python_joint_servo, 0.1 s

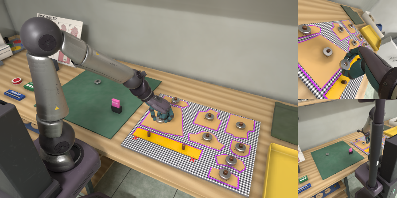R joints 29 8 3 123 -53 31 86, 395 -238 84, 0 1 -100, 35 -94 -1, 33, tips 15 22 124, 25 70 125, 7 69 125, -10 42 56, -22 42 51. Torso joints 563. Base. Camera -257 -520 746, 70 36 -61, 45 -89 -1
arm.servo_j([0.508, 0.148, 0.054, 2.148, -0.925, 0.545, 1.496])
arm.gripper.move(0.033)
arm.move_thumb(0.015, 0.022, 0.124)
arm.move_index(0.025, 0.070, 0.125)
arm.move_middle(0.007, 0.069, 0.125)
arm.move_ring(-0.010, 0.042, 0.056)
arm.move_little(-0.022, 0.042, 0.051)
torso.move(0.563)
base.move(0.000, 0.000, 0.000)

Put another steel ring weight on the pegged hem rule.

arm.servo_j([0.657, 0.218, -0.001, 2.064, -0.913, 0.552, 1.483])
arm.gripper.move(0.017)
arm.move_thumb(0.017, 0.043, 0.119)
arm.move_index(0.023, 0.058, 0.122)
arm.move_middle(0.006, 0.060, 0.122)
arm.move_little(-0.021, 0.042, 0.051)
